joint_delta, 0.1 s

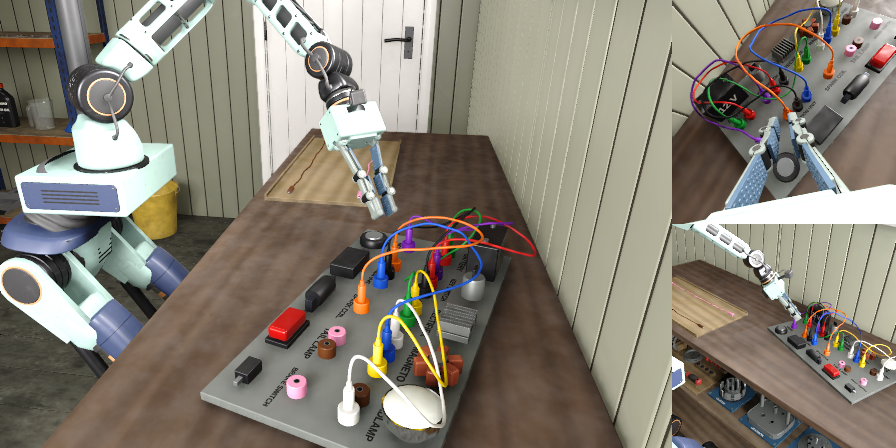R joints -41 46 -62 108 27 19 30, 602 -179 114, 38 -52 -77, -81 -58 0, 16. Torso joints 266. Base. Camera 600 -1015 446, -8 91 -40, 100 9 0

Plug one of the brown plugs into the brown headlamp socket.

R534374546520454534384500 B500500500
